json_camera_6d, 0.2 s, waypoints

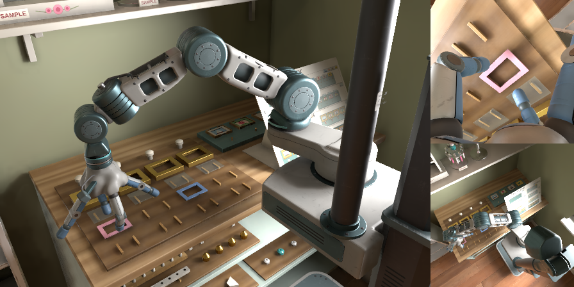R -259 185 921, 5 88 48, -60 -36 72, 58, tips 0 -39 158, 124 0 138, 0 39 158, -123 0 138. Base. Camera 645, -4 -88 -48
{"arm": {"position": [-0.259, 0.185, 0.921], "rotation": [-0.799, 0.322, -0.508, -0.599, -0.358, 0.716], "gripper": 0.058, "thumb": [0.000, -0.039, 0.158], "index": [0.124, 0.000, 0.138], "middle": [0.000, 0.039, 0.158], "ring": [-0.123, 0.000, 0.138]}, "base": [0.000, 0.000, 0.000]}

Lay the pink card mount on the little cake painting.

{"arm": {"position": [-0.259, 0.189, 0.924], "rotation": [-0.808, 0.308, -0.502, -0.588, -0.365, 0.722], "gripper": 0.058, "thumb": [0.000, -0.038, 0.158], "index": [0.123, 0.000, 0.138], "middle": [0.000, 0.039, 0.158], "ring": [-0.123, 0.000, 0.139]}, "base": [0.000, 0.000, 0.000]}
